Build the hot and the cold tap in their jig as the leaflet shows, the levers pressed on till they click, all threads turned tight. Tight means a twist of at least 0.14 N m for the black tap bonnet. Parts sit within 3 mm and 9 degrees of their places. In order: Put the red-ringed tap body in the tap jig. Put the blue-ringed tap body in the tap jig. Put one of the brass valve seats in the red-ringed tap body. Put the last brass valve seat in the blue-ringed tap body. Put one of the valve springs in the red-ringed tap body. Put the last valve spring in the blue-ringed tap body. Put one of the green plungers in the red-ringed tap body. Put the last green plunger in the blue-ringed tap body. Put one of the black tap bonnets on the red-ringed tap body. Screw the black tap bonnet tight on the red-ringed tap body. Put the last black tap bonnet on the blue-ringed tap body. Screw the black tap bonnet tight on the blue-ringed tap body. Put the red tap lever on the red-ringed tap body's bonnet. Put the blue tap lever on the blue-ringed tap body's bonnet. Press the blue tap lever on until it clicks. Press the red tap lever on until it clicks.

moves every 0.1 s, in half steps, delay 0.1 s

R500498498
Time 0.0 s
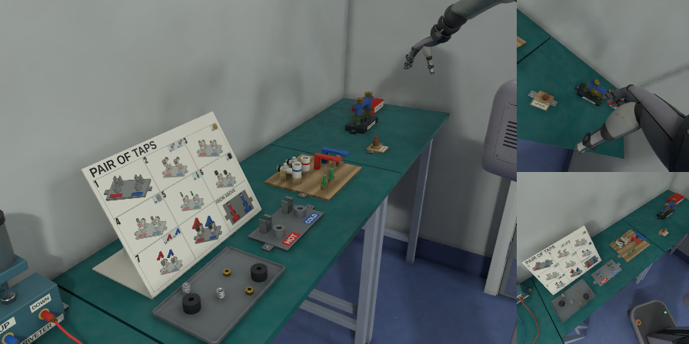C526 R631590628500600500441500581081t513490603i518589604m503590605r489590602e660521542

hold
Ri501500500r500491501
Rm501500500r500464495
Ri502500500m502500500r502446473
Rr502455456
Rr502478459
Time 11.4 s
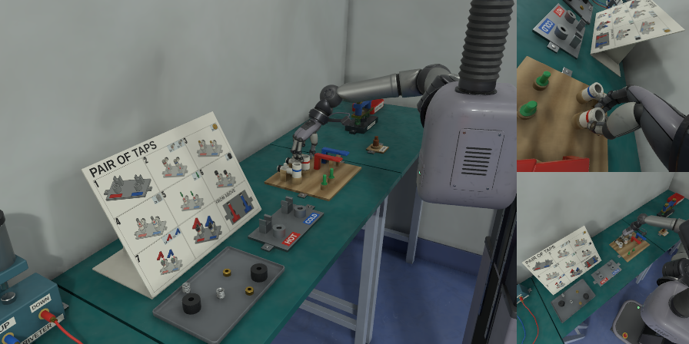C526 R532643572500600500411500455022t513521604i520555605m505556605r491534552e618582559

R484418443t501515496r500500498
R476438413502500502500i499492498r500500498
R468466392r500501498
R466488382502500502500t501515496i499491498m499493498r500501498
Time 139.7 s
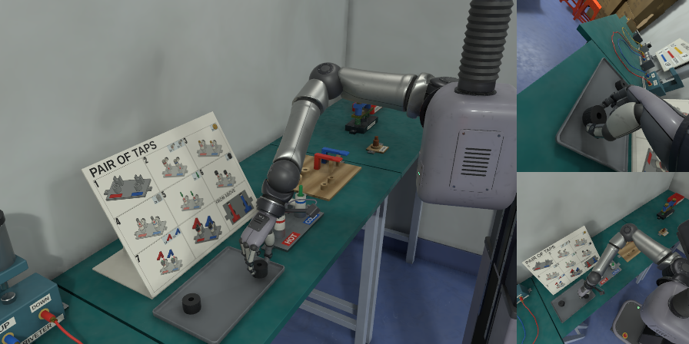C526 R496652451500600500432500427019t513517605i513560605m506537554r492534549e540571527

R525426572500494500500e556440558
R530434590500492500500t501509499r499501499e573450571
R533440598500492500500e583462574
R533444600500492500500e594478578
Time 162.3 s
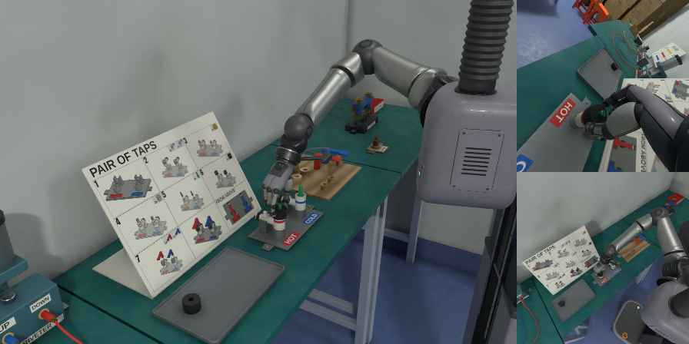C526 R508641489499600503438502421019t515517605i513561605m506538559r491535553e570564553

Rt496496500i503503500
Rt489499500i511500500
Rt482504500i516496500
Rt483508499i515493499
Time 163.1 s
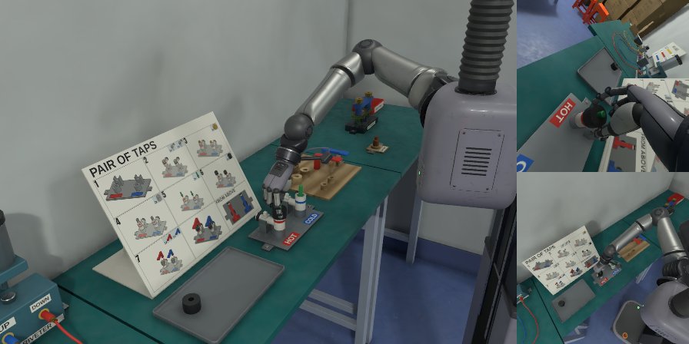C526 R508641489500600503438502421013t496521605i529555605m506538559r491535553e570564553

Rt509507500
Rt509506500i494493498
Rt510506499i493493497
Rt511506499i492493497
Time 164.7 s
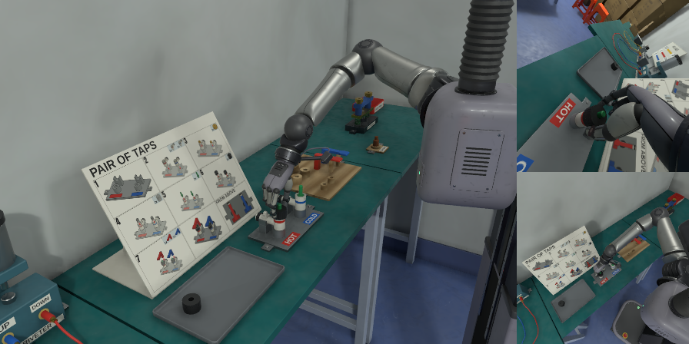C526 R508641489500600503438502421025t508513605i519563606m506538559r491535553e570564553

Rt497510500i503491499
Rt504511500i496489499
Rt507512500i493489498
Rt508507500i494492498
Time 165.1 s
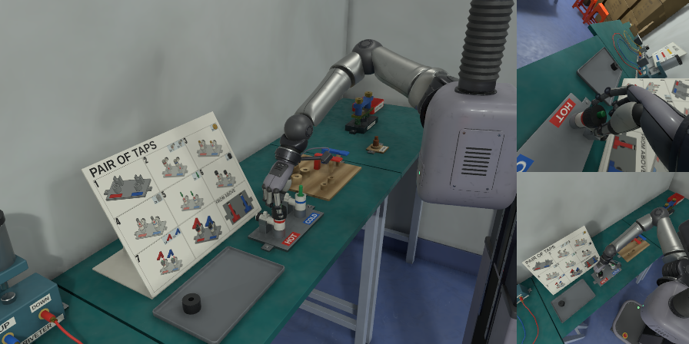C526 R508641489500600503438502421012t497522605i529554605m506538559r491535553e570564553

Rt509506500i494493498
Rt510506500i494493498
Rt511506499i493494498
Rt512506498i492493497
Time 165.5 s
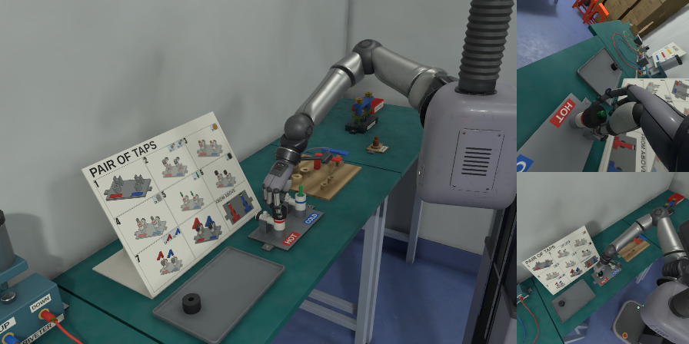C526 R508641489500600503438502421013t500522605i526555605m506538559r491535553e570564553

Rt512507498i491493497
Rt512508498i492492497
Rt511510498i493491498
hold
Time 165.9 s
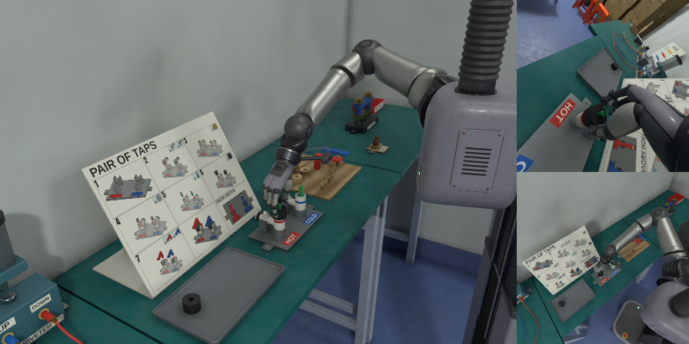C526 R508641489500600503438502421019t508517605i517560605m506538559r491535553e570564553

Rt504499500i497501500
Rt502496500i498503500
Rt500495500i499504500
Rt495497500i505502500
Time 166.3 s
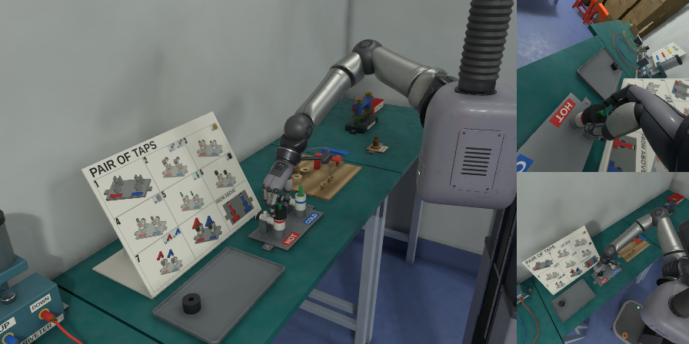C526 R508641489499600503438502421022t515515605i512562605m506538559r491535553e570564553

Rt487501500i512499500
R500500498t482505500i517495500
Rt484508499i514493500
Rt493509499i507492499
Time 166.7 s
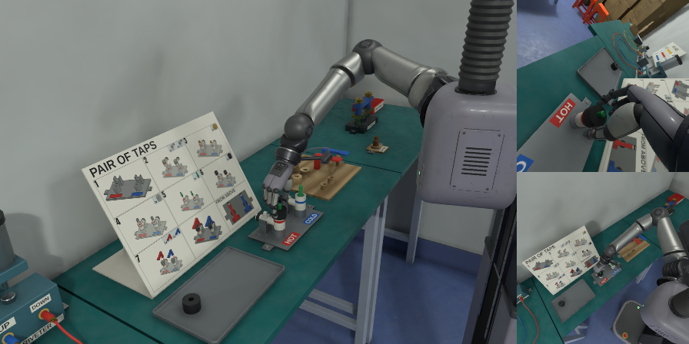C526 R508641489499600503438502421024t503514605i523563606m506538559r491535553e570564553

Rt503511500i499490499
Rt508512500i494489498
Rt509508500
Ri494493498
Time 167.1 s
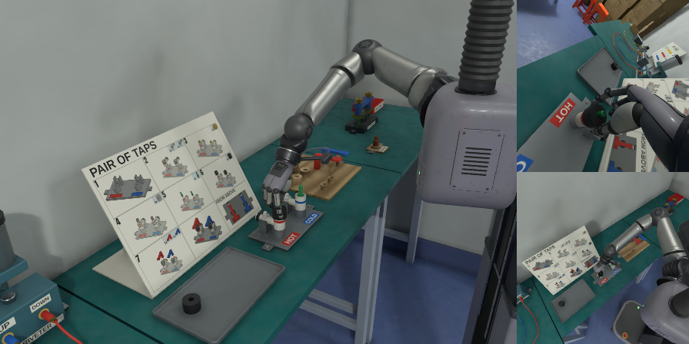C526 R508641489499600503438502421010t498523605i529554605m506538559r491535553e570564553

Rt509505500i494493498
Rt510505499i493493497
Rt511505499i492493497
Rt512506498i491493497
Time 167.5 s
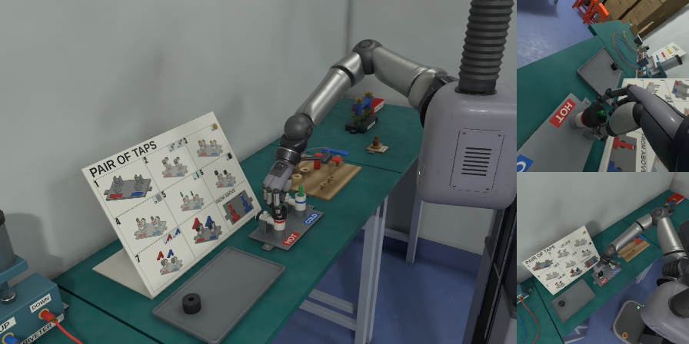C526 R508641489500600503438502421013t501521605i526556605m506538559r491535553e570564553

Rt512508498i492493498
Rt511509498i493492498
Rt509510498i495491498
Rt505500500i496500500
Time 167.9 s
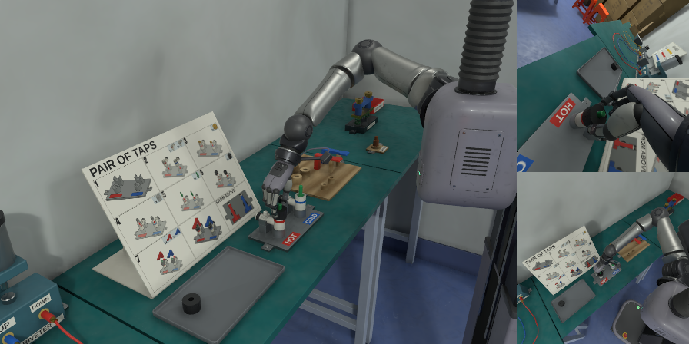C526 R508642489500600503438502421019t510517605i516559605m506538559r491535553e570564553

Rt503497500i498503500
Rt501495500i499504500
Rt497496500i502503500
Rt490499500i509501500
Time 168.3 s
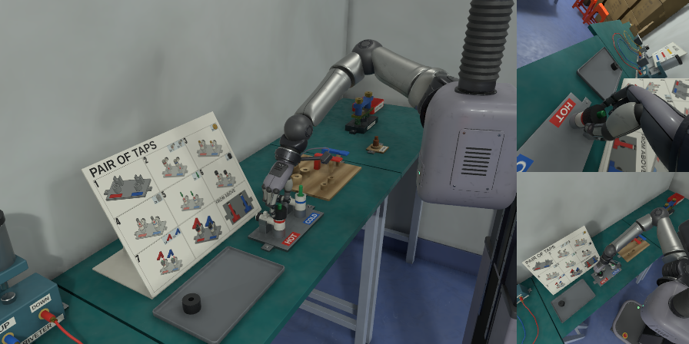C526 R508641489500600503438502421023t515515605i512562605m506538559r491535553e570564553

Rt484504500i516497500
Rt483507500i517493500
Rt490508500i510492500
Rt498510500i501491499
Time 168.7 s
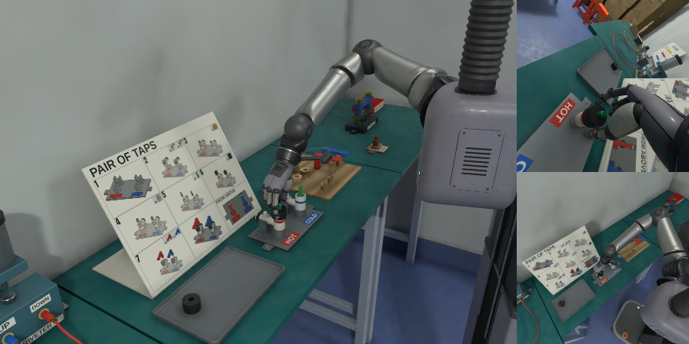C526 R508641489500600503438502421022t500515605i527561606m506538559r491535553e570564553

Rt506512500i495489498
Rt508512499i494489497
Rt509507500i494492498
Rt509505500
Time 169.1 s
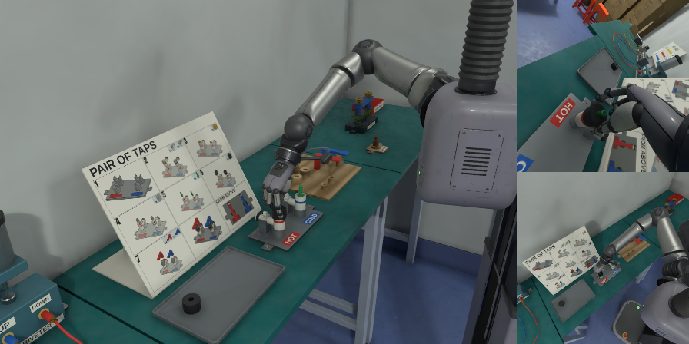C526 R508641489500600503438502421010t498524605i529554605m506538559r491535553e570564553

Rt509505500i492493498
Rt511505499i492493497
Rt511506498i491493497
Rt512507498i491493497
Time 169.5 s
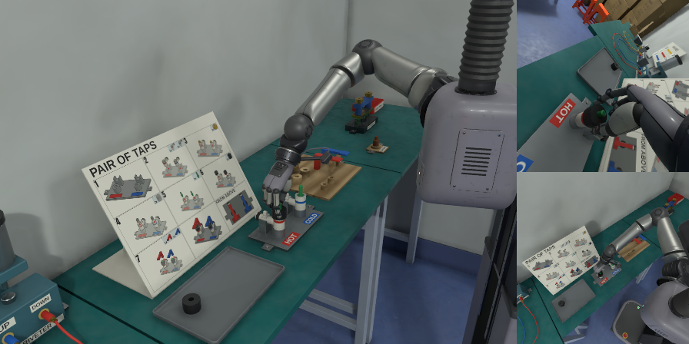C526 R508641489500600503438502421014t502521605i525557606m506538559r491535553e570564553

Rt511509498i492492498
Rt510510498i494491498
hold
Rt503498500i498501500
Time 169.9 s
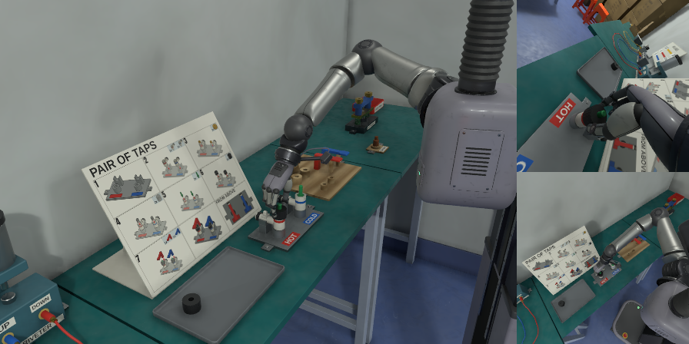C526 R508641489499600503438502421019t512518605i514560605m506538559r491535553e570564553

Rt501495500i498504500
Rt499495500i500504500
Rt493497500i506502500
Rt486501500i514498500
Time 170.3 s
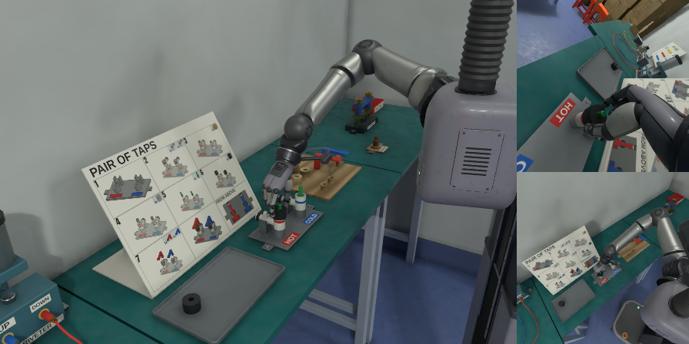C526 R508641489500600503438502421024t515514605i512563605m506538559r491535553e570564553

Rt482506500i517494500
Rt487508499i513493499
Rt495510499i505492499
Rt503511500i497490499
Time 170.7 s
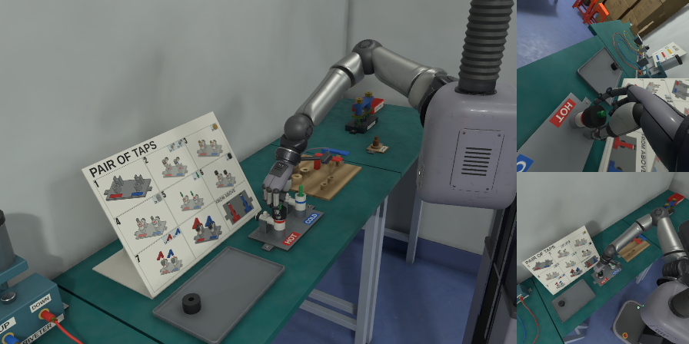C526 R508641489500600503438502421019t497517605i529559605m506538559r491535553e570564553

Rt507511500i494489498
Rt509507500
Ri494493498
Rt509506500i493493498
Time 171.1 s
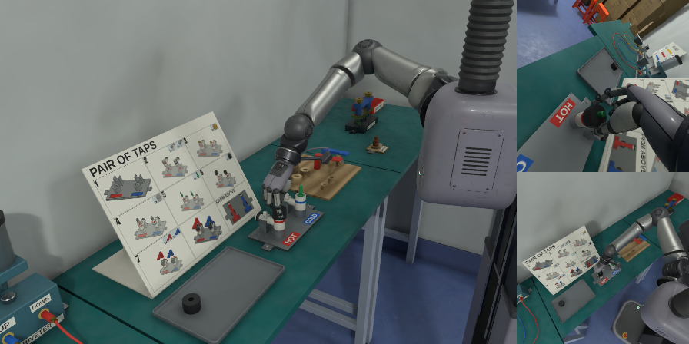C526 R508641489500600503438502421011t498523605i529554605m506538559r491535553e570564553

Rt510506499i492494497
Rt512506499i492493498
Rt513507498i492493497
Rt513508498i492492498
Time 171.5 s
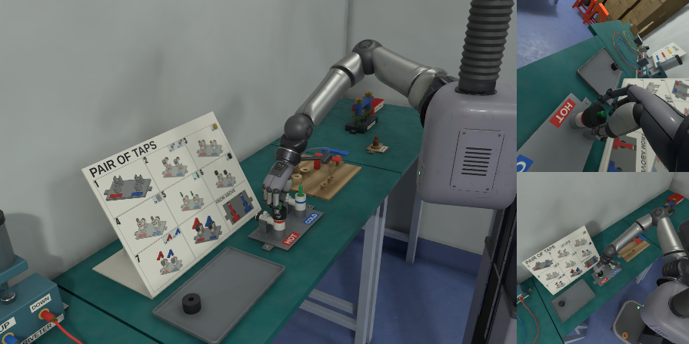C526 R508641489500600503438502421016t502519605i523558605m506538559r491535553e570564553

Rt511510498i493491498
Rt509511498i495490498
Rt503499500i496500500
Rt502496500i498503500
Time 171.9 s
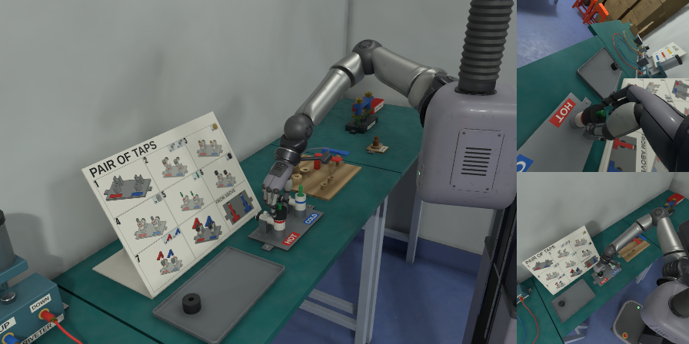C526 R508641489499600503438502421019t514517605i514560605m506538559r491535553e570564553

Rt500495500i499504500
R502500498t496497500i504503500
Rt489500500i511500500
Rt483504500i516496500
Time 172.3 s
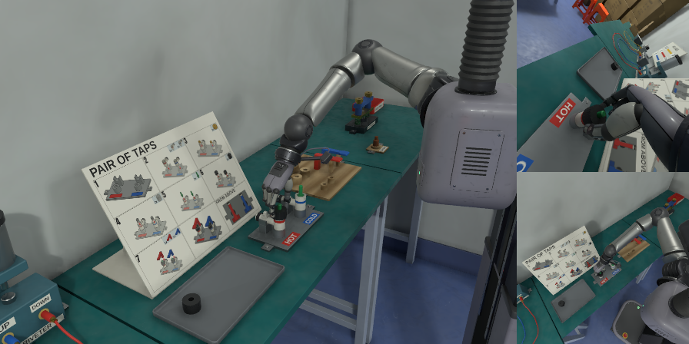C526 R508641489500600503438502421025t514513605i512564606m506538559r491535553e570564553

Rt483507499i515493499
Rt491509499i508492499
Rt500511500i500490499
Rt507512500i495489498
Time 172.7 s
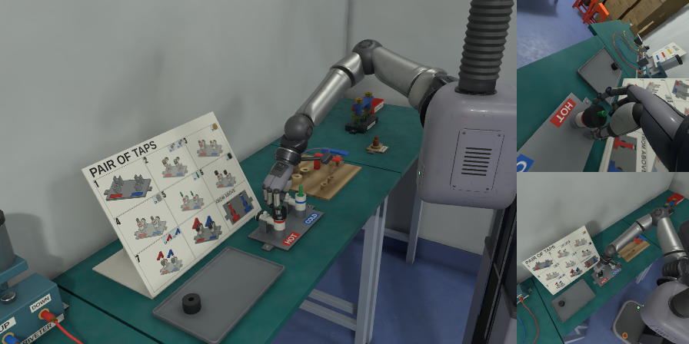C526 R508642489500600503438502421017t496518605i530558605m506538559r491535553e570564553

Rt509508500i494491498
Rt509507500
Rt509506500i494493498
Rt510506500i493493498
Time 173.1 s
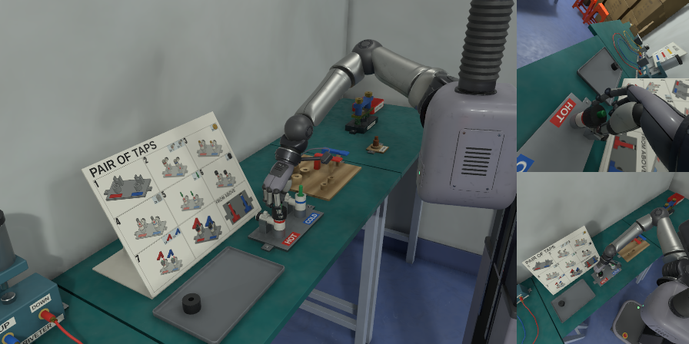C526 R508642489499600503438502421011t499523605i528555605m506538559r491535553e570564553

Rt511506499i492494498
Rt512506498i491493497
Rt512507498i491492497
Rt511509498i492491498
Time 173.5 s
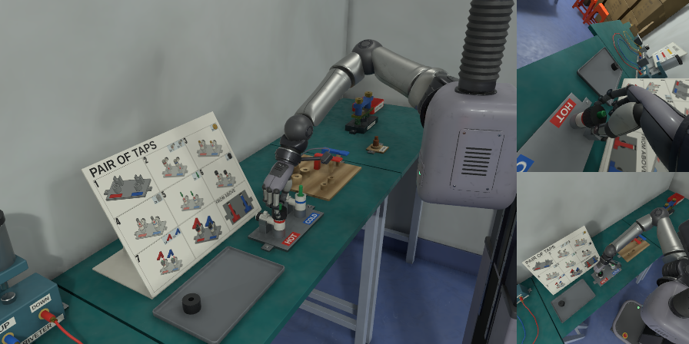C526 R508642489500600503438502421016t504519605i522558606m506538559r491535553e570564553

Rt510510498
R500498498t505500500i496500500
Rt503498500i498502500
Rt502496500i499504500
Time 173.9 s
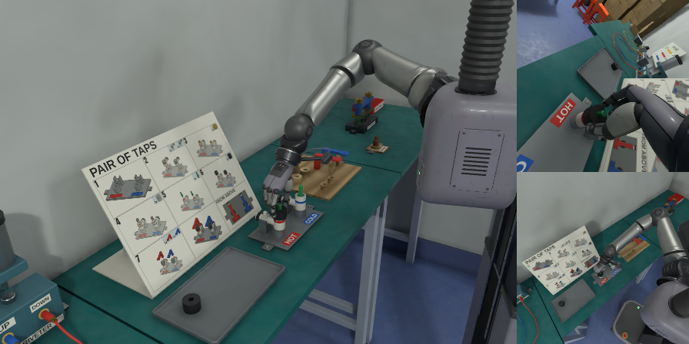C526 R508642489499600503438502421020t514517605i513561606m506538559r491535553e570564553

Rt499497500i501503500
Rt492498500i508501500
Rt485502500i515497500
Rt482506499i517494499
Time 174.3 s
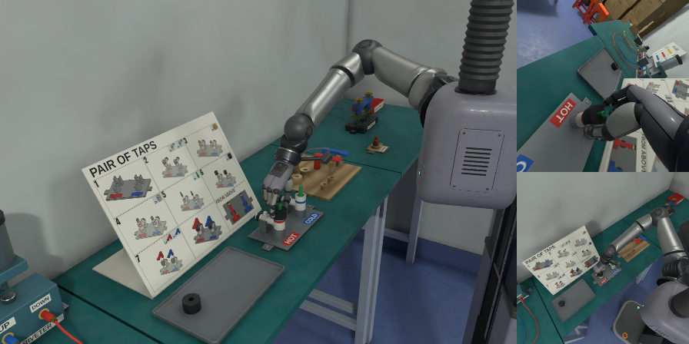C526 R508642489500600503438502421025t513513605i514564606m506538559r491535553e570564553

Rt488508499i511493499
Rt497510500i503491499
Rt505511500i496489498
Rt508512500i494489498
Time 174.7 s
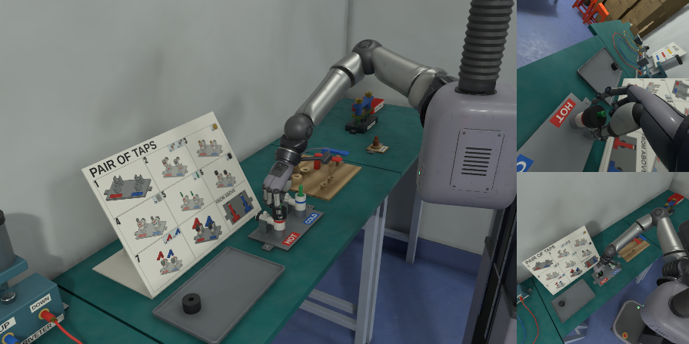C526 R508642489500600503438502421015t496520605i530557605m506538559r491535553e570564553

Rt508507500i494492498
Rt509505500i494493498
Rt509505500i493493498
Rt510505499i492493498
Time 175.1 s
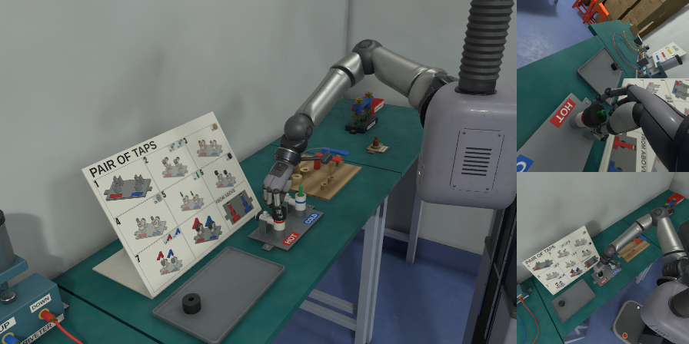C526 R508641489499600503438502421011t500523605i528555605m506538559r491535553e570564553

Rt511506499i492493498
Rt512507498i492493497
Rt511508498i492492497
Rt510510498i493491498
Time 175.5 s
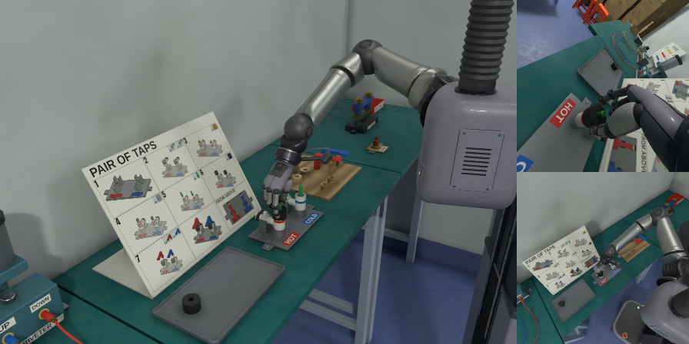C526 R508642489499600503438502421017t506518605i520558605m506538559r491535553e570564553

Rt508510498
Rt504499500i497501500
Rt502496500i498504500
Rt500495500i499504500
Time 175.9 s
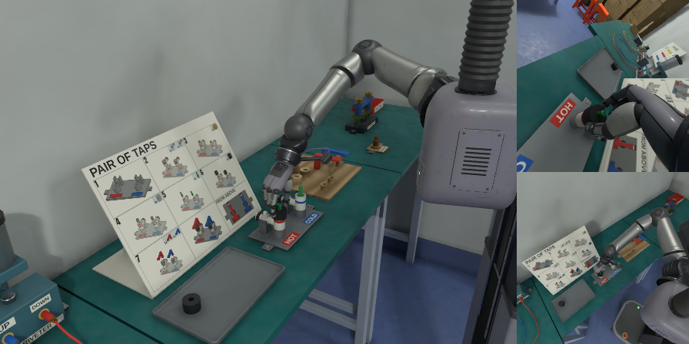C526 R508642489499600503438502421020t514517605i512560605m506538559r491535553e570564553

Rt495497500i505503500
Rt487500500i512499500
R500500498t482505500i517495500
Rt484507499i514493500
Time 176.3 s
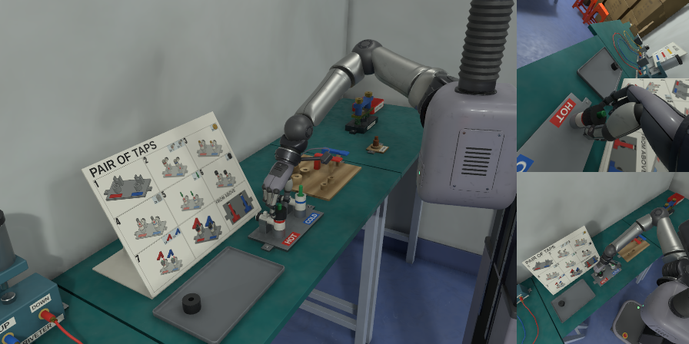C526 R508642489500600503438502421026t510513605i517564606m506538559r491535553e570564553

Rt493509499i507492499
Rt503511500i499490499
Rt508512500i494489498
Rt509508500
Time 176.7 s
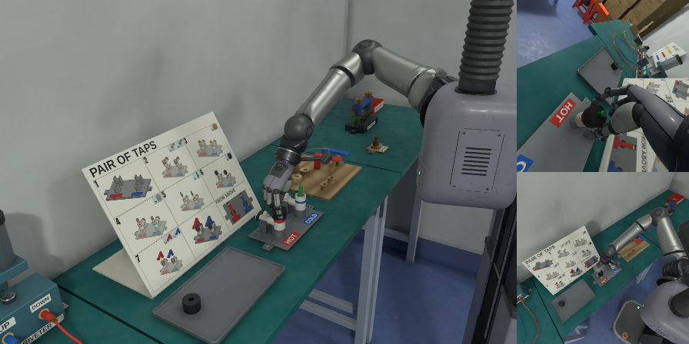C526 R508642489500600503438502421013t496521605i529555605m506538559r491535553e570564553

Rt508507500i494492498
Rt509506500i493493498
Rt510506499i493493497
Rt511506499i492493497
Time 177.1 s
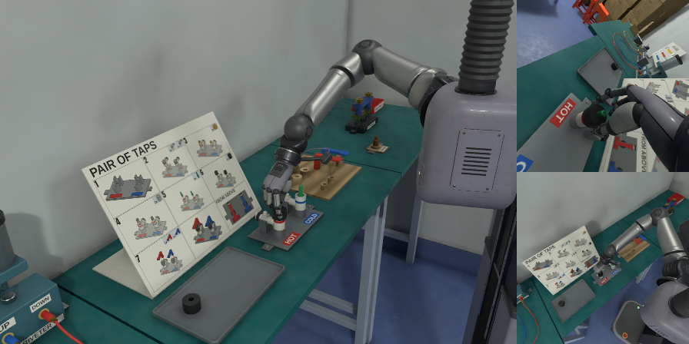C526 R508642489500600503438502421012t499522605i527555606m506538559r491535553e570564553

Rt512507498i492493497
Rt512508498i492492497
Rt511509498i492491498
Rt509510498
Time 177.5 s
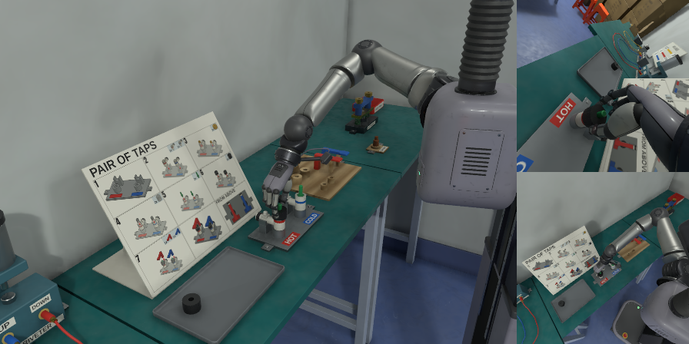C526 R508642489500600503438502421018t508518605i519559605m506538559r491535553e570564553

Rt505500500i496500500
Rt502497500i498503500
Rt501495500i499504500
Rt497496500i502503500
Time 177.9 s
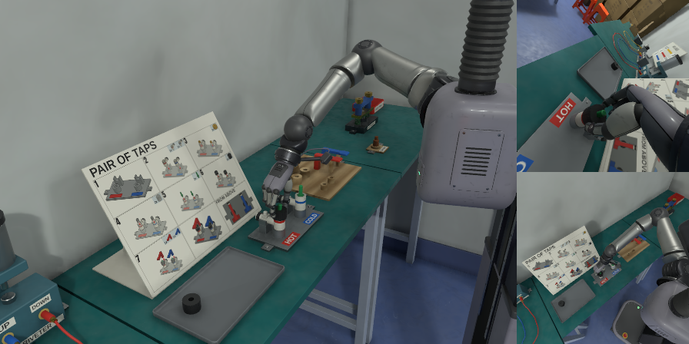C526 R508642489499600503438502421021t515516605i512561605m506538559r491535553e570564553

Rt490499500i509501500
Rt484503500i516497500
Rt483507499i517493499
Rt489508499i510492499
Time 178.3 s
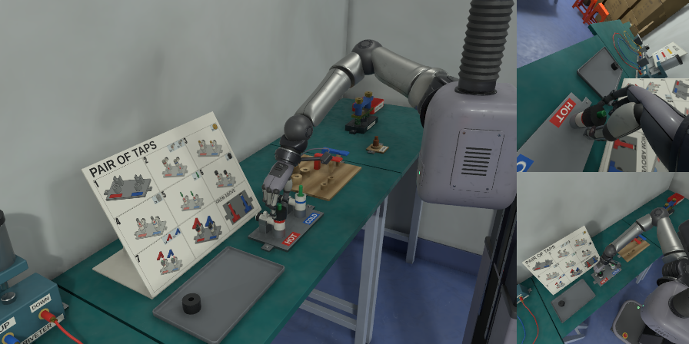C526 R508642489500600503438502421025t506513605i520564606m506538559r491535553e570564553

Rt498510500i501491499
Rt506512500i495489499
Rt508512500i494489498
Rt509507500i495492498
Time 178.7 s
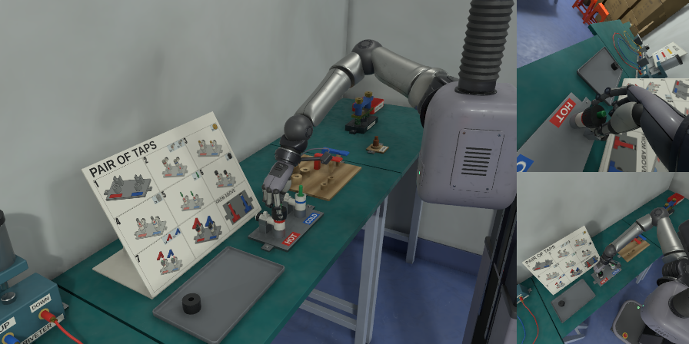C526 R508642489500600503438502421011t497522605i529555605m506538559r491535553e570564553

Rt509506500i494493498
Rt510505500i493493498
Rt511506499i492494498
Rt512506498i491493497
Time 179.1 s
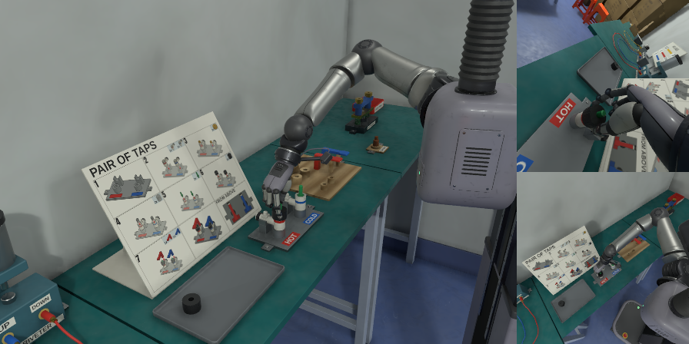C526 R508642489499600503438502421013t500522605i527556605m506538559r491535553e570564553

Rt512507498i491493497
Rt512509498i492492497
Rt510510498i494491498
Rt508511498
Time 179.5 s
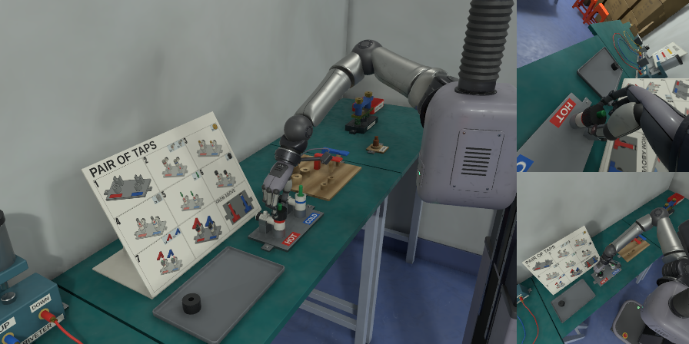C526 R508642489500600503438502421019t509517605i517560605m506538559r491535553e570564553

Rt504498500i498501500
Rt502495500i499504500
Rt499495500i500504500
Rt493497500i506502500
